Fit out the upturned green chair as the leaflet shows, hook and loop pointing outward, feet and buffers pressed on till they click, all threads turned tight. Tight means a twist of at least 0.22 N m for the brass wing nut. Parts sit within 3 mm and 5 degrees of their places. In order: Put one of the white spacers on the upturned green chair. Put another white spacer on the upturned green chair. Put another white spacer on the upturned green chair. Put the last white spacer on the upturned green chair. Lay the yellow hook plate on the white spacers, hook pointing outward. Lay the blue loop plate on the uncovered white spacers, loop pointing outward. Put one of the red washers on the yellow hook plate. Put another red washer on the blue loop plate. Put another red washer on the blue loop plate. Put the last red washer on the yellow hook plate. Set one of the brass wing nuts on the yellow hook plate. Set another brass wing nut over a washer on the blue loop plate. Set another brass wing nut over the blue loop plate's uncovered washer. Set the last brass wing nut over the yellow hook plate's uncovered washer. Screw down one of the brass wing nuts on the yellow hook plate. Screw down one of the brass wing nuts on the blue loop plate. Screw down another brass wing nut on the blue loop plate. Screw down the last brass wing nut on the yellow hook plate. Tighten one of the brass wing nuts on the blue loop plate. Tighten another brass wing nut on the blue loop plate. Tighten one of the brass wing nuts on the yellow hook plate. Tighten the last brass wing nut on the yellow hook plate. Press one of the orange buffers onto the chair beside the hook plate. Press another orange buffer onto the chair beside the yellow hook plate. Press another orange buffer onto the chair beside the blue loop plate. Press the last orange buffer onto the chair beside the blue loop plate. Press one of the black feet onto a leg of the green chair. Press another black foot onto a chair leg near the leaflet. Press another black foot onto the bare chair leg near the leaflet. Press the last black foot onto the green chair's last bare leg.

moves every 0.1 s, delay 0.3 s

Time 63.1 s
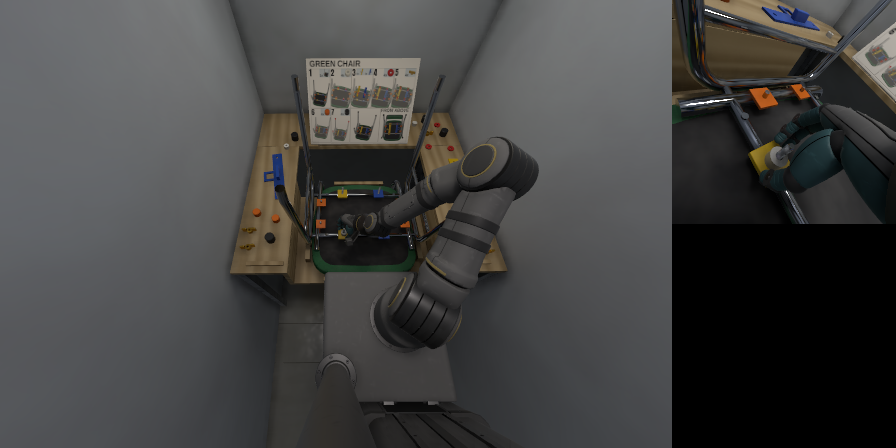C562 R507685340483598488455503589034t512516605i520562605m505563606e565570312 E500562

R490459518498503499500
R482457528497505498500
R476460537496507498500
R471464544497509499500
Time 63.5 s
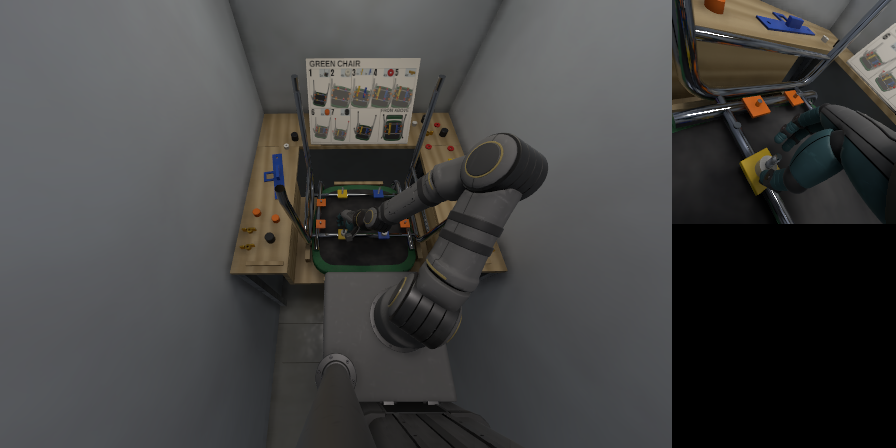C562 R506678342484598487455504589034t512516605i520562605m505562606e563565309 E500562

R469467547499509500500
R469471545502509501500
R470476540504508502500
R475483532504507502500
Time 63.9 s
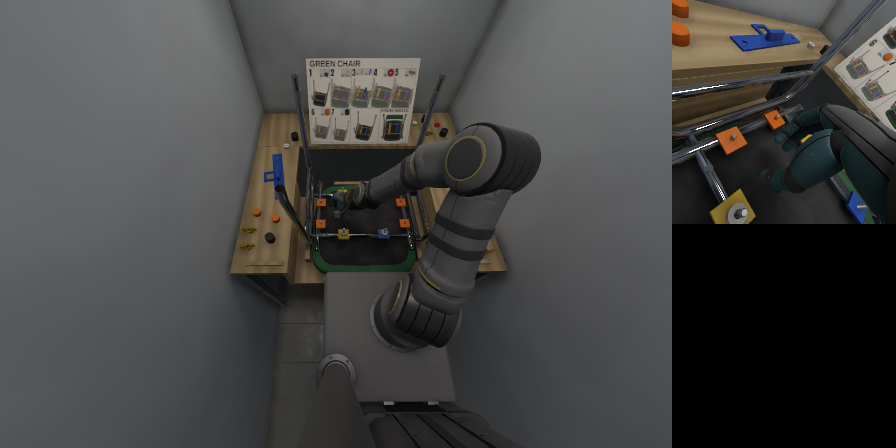C562 R499666353485598485463509592034t512516605i520562605m505562606e551555303 E500562

R481489523504506502500
R489494514
hold
hold
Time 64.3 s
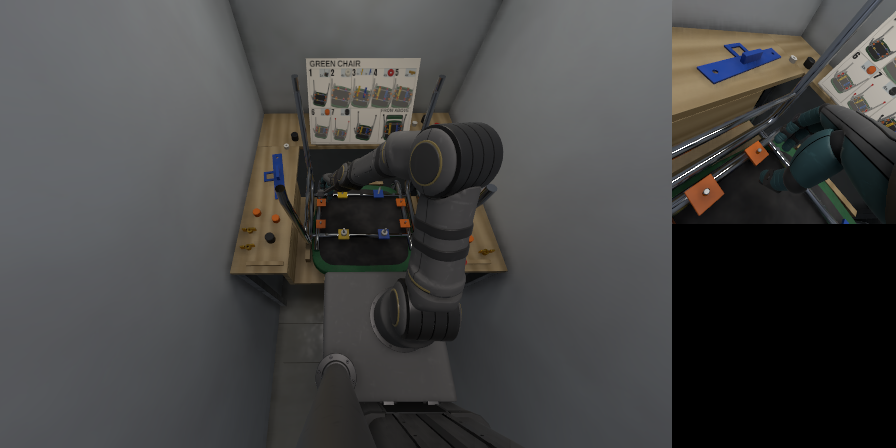C562 R490659365482598489470505595034t512516605i520562605m505562606e538554303 E500562

hold
R500499500
hold
hold
B501500500
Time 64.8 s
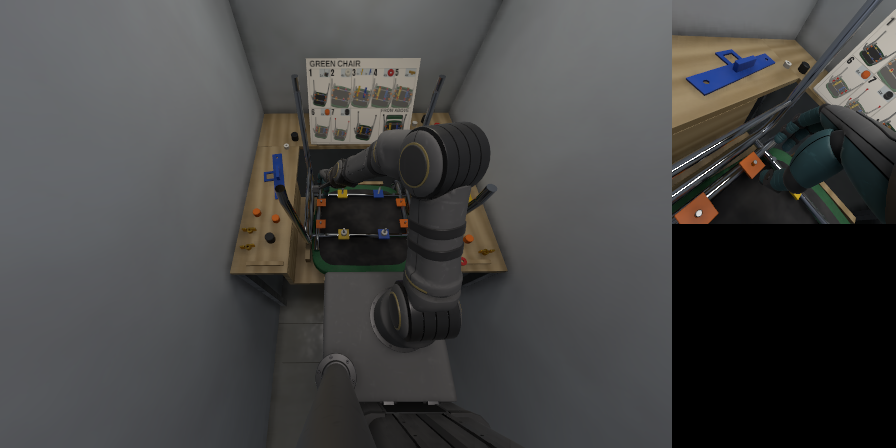C562 R488658368481598491473503596034t512516605i520562605m505562606e534554303 E500562

R501500500 B507500500
B519501500
B534501500
B547502500
B556502500
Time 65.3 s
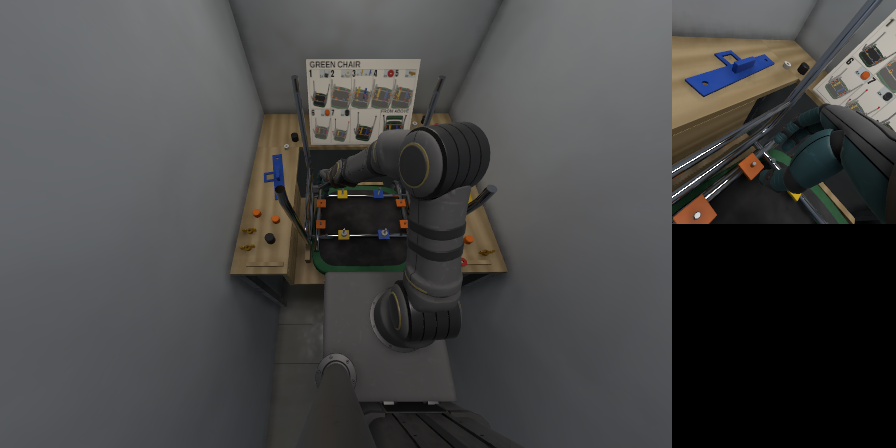C562 R488659371481598492473503596034t512516605i520562605m505562606e534555305 E500562

B561502500
B563502500
B561502500
B556502500
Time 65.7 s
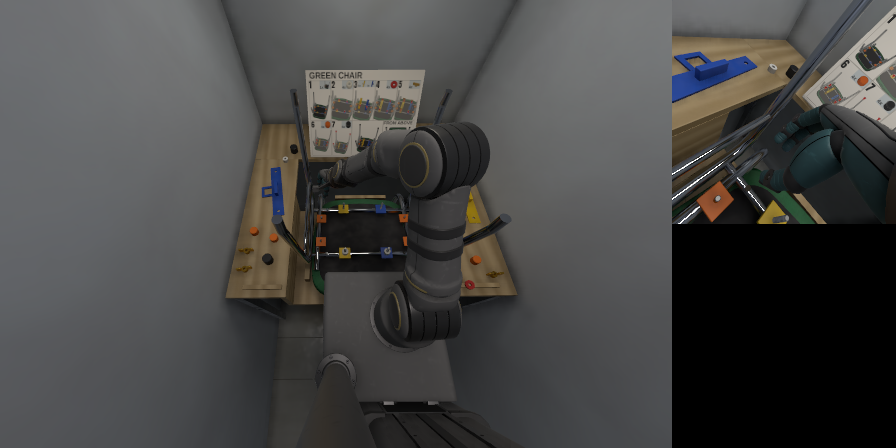C561 R487658374481598492474503596034t512516605i520562605m505562606e533554305 E500562

B548502500
B536502500
B523501500
hold
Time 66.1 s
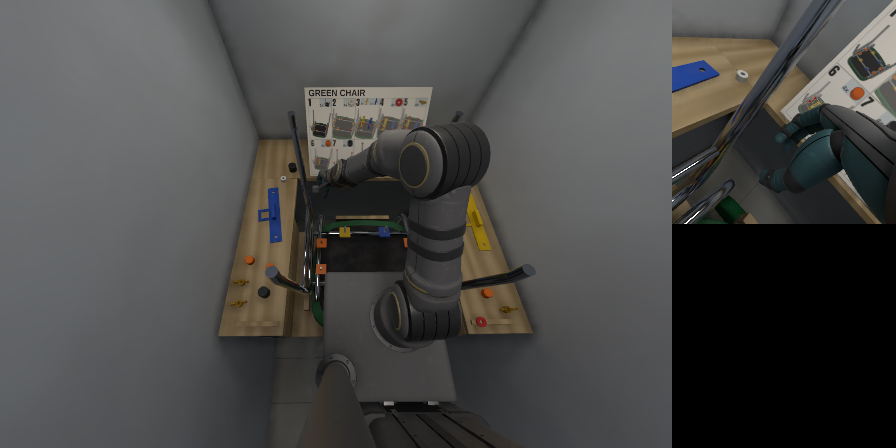C562 R486660370481598491473503596034t512516605i520562605m505562606e532555302 E500562

hold
hold
hold
hold
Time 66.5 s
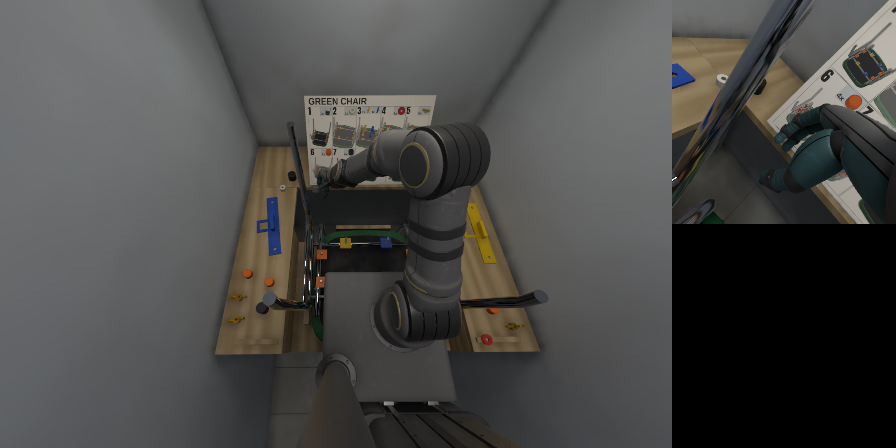C562 R490660366481598491473503596034t512516605i520562605m505562606e535555300 E500562

R501490495499501500500
R502478489498502500500
R501462482497503501500
R500450477496503502500
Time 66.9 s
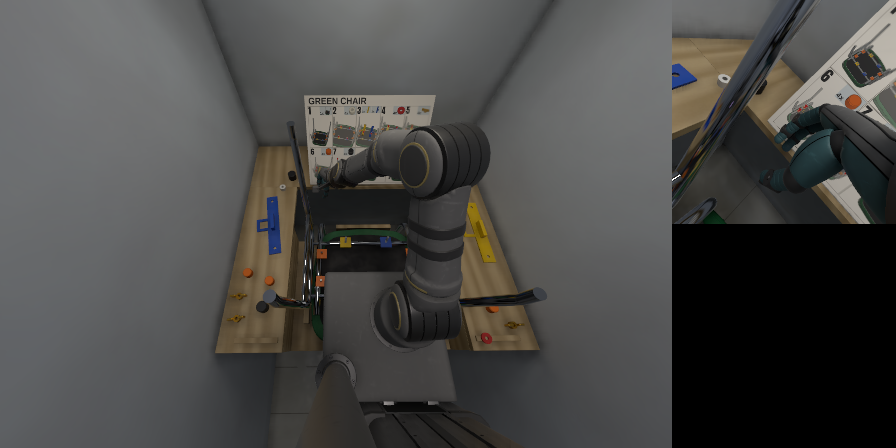C562 R490662364481598491472503596034t512516605i520562605m505562606e537557299 E500562

R496442474495504502500
R492439474495504502500
R485441477495504501500
R480446481495505500500
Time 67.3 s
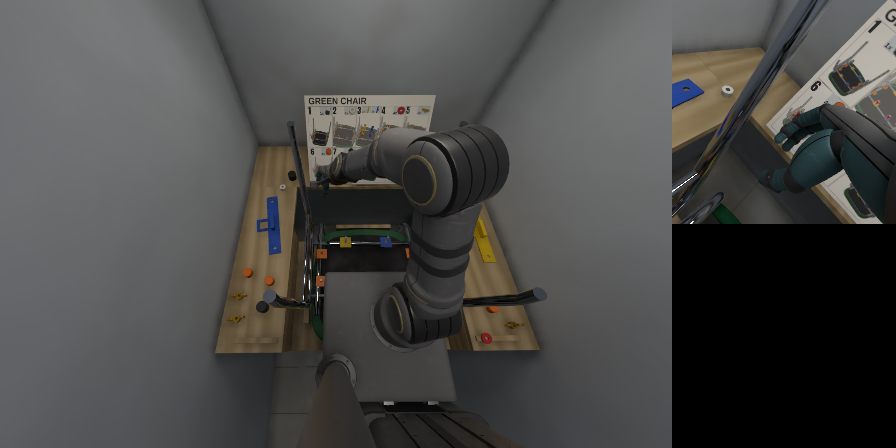C562 R484645363480597489475506597034t512516605i520562605m505562606e529547294 E500562

R471451488496505498500
R462456494497505496500
R449462501498505494500
R439470508499505492500
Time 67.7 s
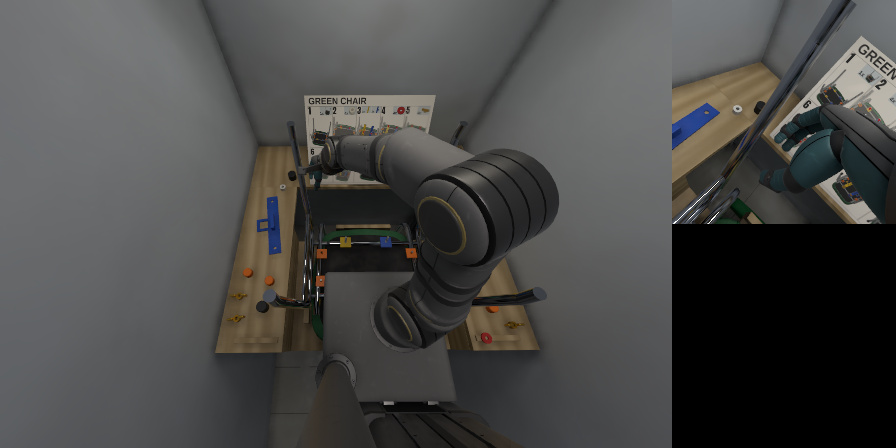C562 R485632351478596485479511597034t512516605i520562605m505562606e535546274 E500562

R433484517501505490500
R432499524502504490500
R440518531504502491500
R451534535505500492500
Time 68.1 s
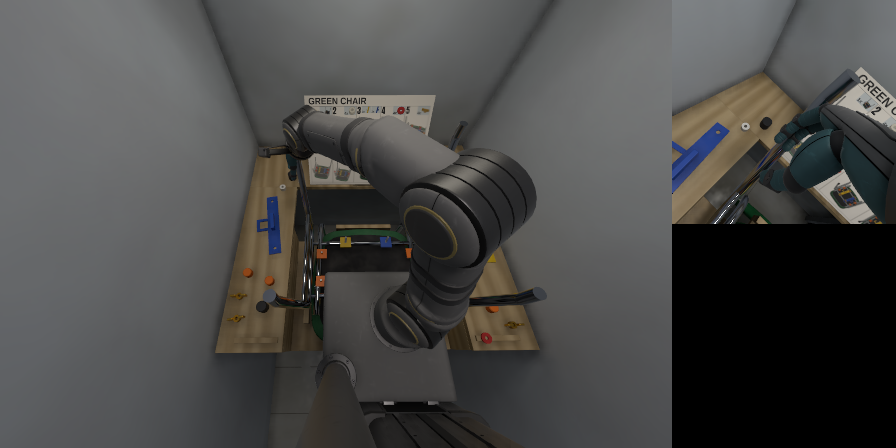C562 R469621351484597483485514598034t512516605i520562605m505562606e532547274 E500562

R467549537505498495500
R481559537506497497500
R493565535506496499500
R502568532506495500500
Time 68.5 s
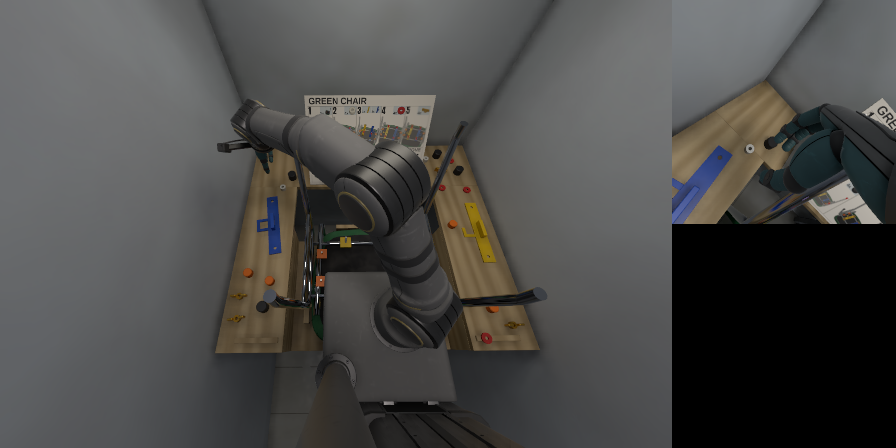C562 R445621365495599487489512599034t512516605i520562605m505562606e510551290 E500562

R507568528505495500500
R510564524504495501500
R509554517
R507542511502498501500
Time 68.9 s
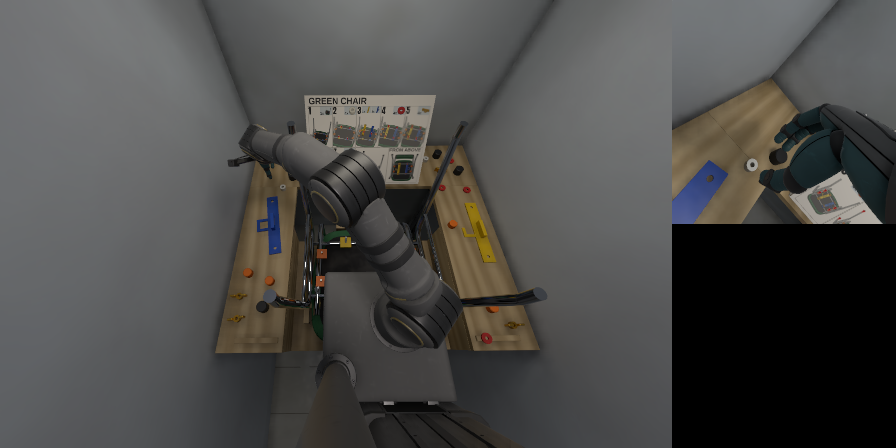C562 R442641376497600493485507599034t512516605i520562605m505562606e501562299 E500562

R505526505
hold
hold
hold
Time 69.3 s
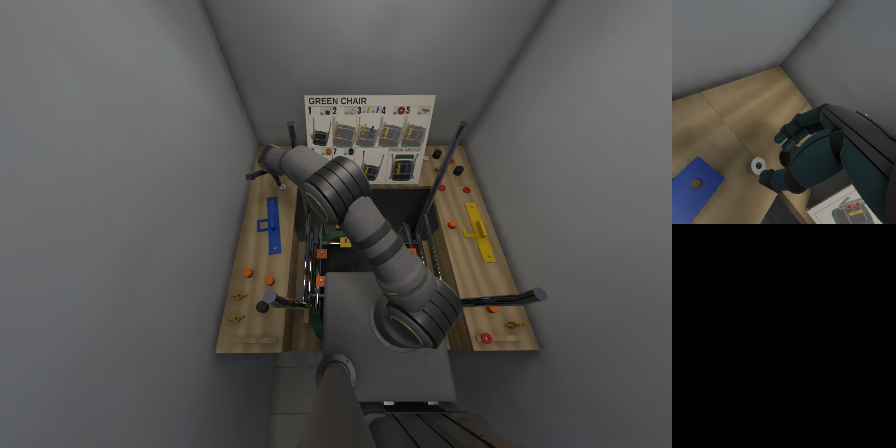C562 R445658381497600495481504598034t512516605i520562605m505562606e497571305 E500562

hold
hold
R501507502
R502514503
R502520503
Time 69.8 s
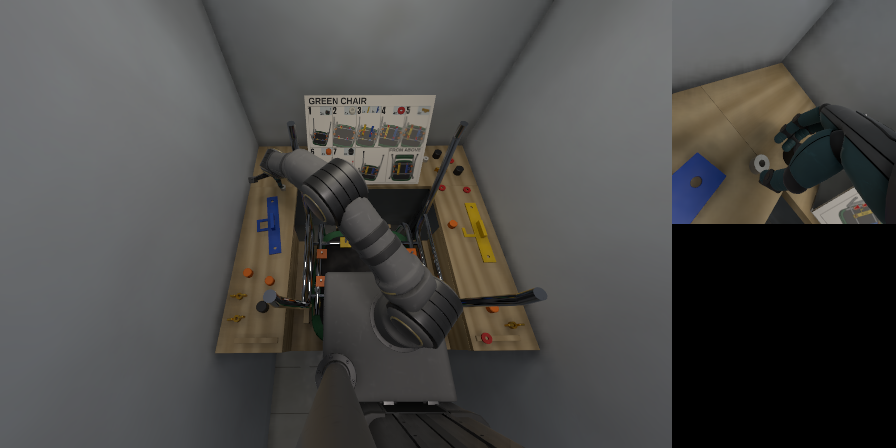C562 R445660381497600496481504598034t512516605i520562605m505562606e496572305 E500562

R502521502
R501519500
R500515500t500503500i500497500m500497500
R500511500t500506500i500495500m500494500
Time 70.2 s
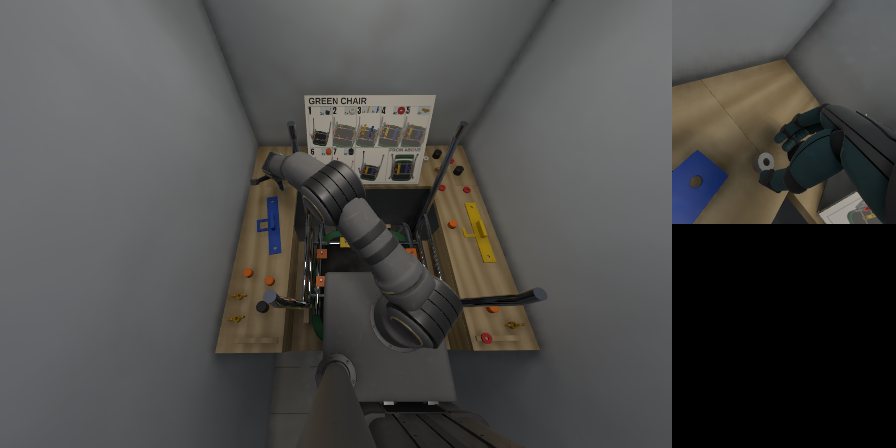C562 R445664382497600496481504598034t512516605i520562605m505562606e496575306 E500562

Ri500495500
R501503500t500505500i500495500m500494500
Rt500505500i500495500m500494500
Rt500505500i500495500m500494500
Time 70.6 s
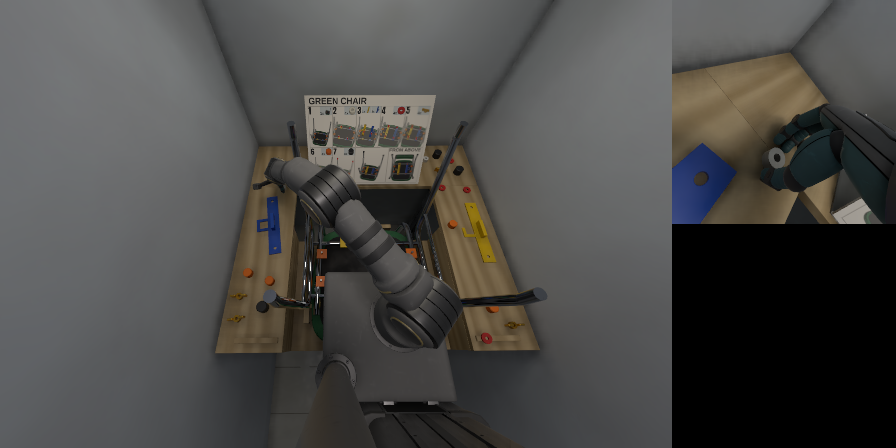C562 R445669382497600496481504598027t512519605i520559605m505559606e494578307 E500562

Rt500505500i500494500m500494500
Rt500500499i500494500m500499500
Rt500504499i500498500m500498499
Rt501510497i499497499m500496498
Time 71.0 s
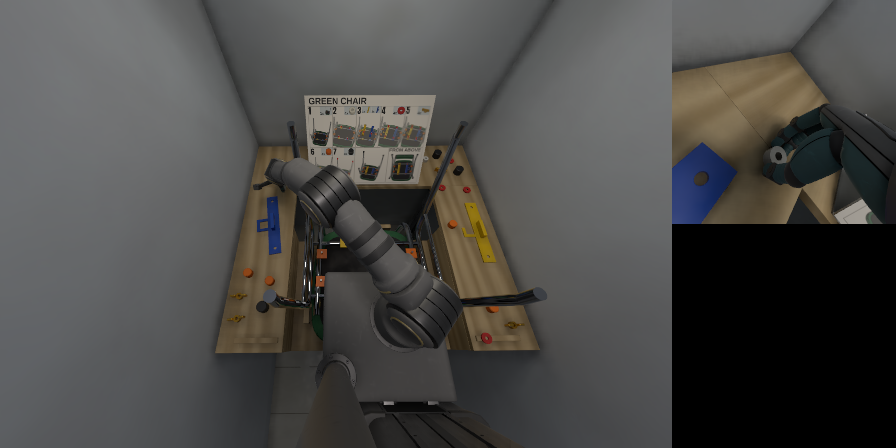C562 R445670382497600496481503598017t513524605i520554606m505553606e494578307 E500562

Rt502516495i499496497m500494497
Rt502516495i499495497m500493497
Ri499494498
R501498499t501514496i499493498
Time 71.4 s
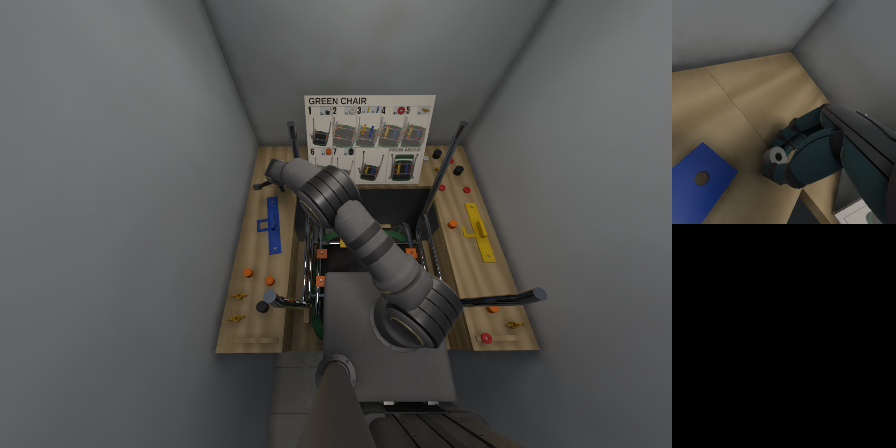C562 R445670382497600496481503598015t513524605i520552606m505552605e494578307 E500562

R502490496500499500500
R503480490501496500500
R506472475501491500500
R509471459502486500500
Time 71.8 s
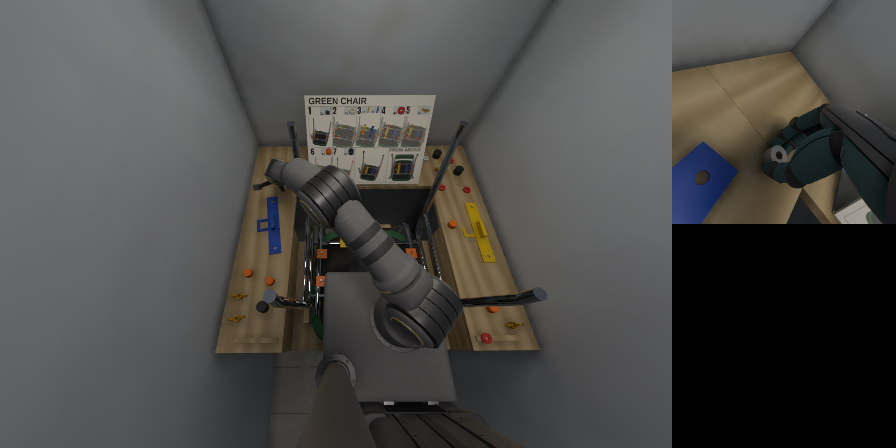C562 R445670382497600496481504598014t513526604i520552605m506552605e494578307 E500562

R514475444502482499500
R517480435502479499500
R521486430501476499500
R524490430501475498500
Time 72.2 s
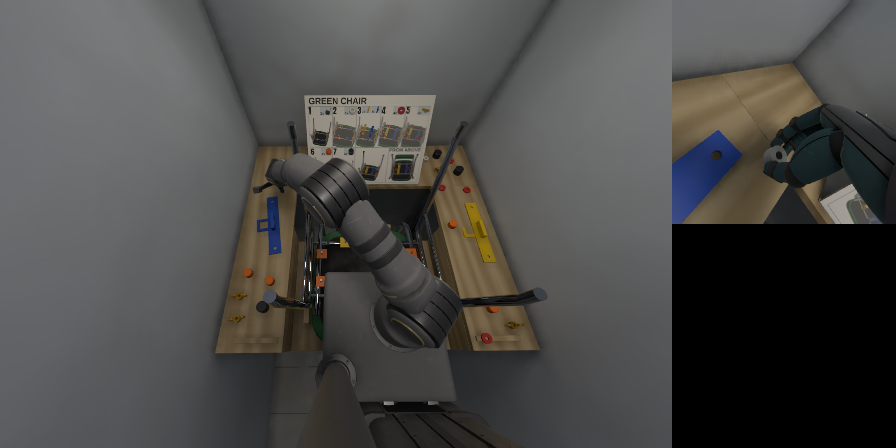C562 R447662374497600497471502596014t513526604i521552605m506552605e496570302 E500562

R529492434501474498500
R533494440500474498500
R538495450499475498500
R542497460498476498500e543480497
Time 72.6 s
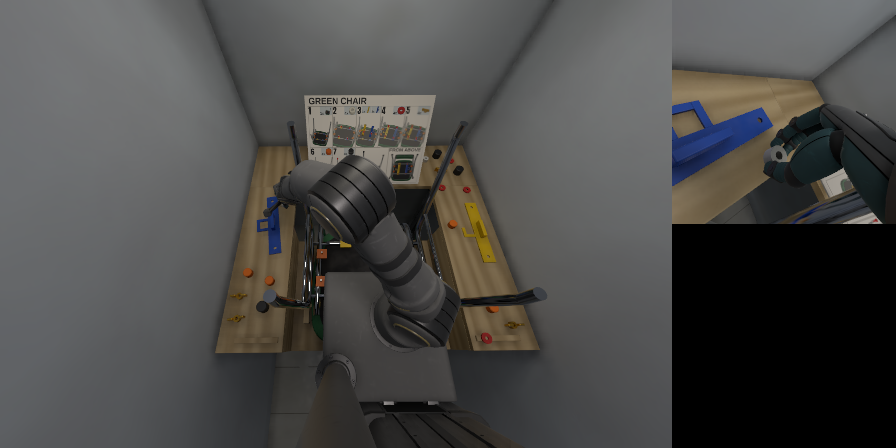C562 R453657353499600499449500586014t513526604i521552605m506552605e501556290 E500562

R543499473498478498500e541485502
R545502482497481498500e534490504
R552506490497482499500
R560511494496483499500
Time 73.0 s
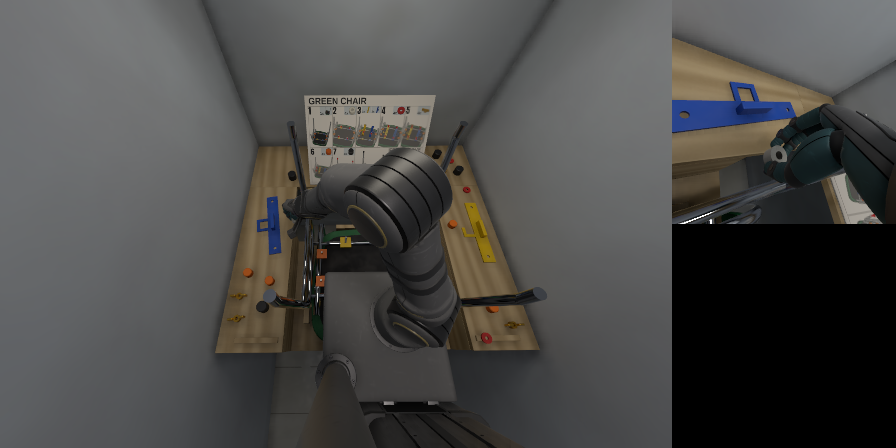C562 R465656338501600499428501569014t513526604i521552605m506552605e512547284 E500562

R567518497495483500500
R569524499494485501500
R565530500495486502500
R557534500496488502500
